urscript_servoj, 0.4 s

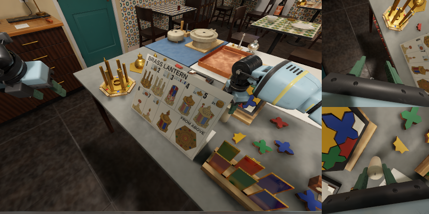R joints 96 40 -75 75 -107 93 122, 591 -316 101, 0 -9 -100, -100 -2 0, 39. L joints 91 62 -45 123 -109 106 61, 479 334 286, 42 8 -91, 19 -98 0, 55. Torso joints 444. Base. Head 0 47. Camera 173 0 556, 68 0 -73, 0 -100 0
servoj([1.6775, 0.6957, -1.3124, 1.3092, -1.8709, 1.6305, 2.1357]) # right
rq_move(165) # right
servoj([1.5826, 1.0791, -0.7922, 2.1462, -1.9010, 1.8443, 1.0598]) # left
rq_move(127) # left
set_torso([0.444])
set_base([0.000, 0.000, 0.0000])
set_head([-0.0008, 0.8220])

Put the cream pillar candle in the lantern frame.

servoj([1.8323, 0.8198, -1.2922, 1.5350, -1.7523, 1.7708, 1.8340]) # right
rq_move(188) # right
servoj([1.5848, 1.0789, -0.7910, 2.1461, -1.8999, 1.8457, 1.0595]) # left
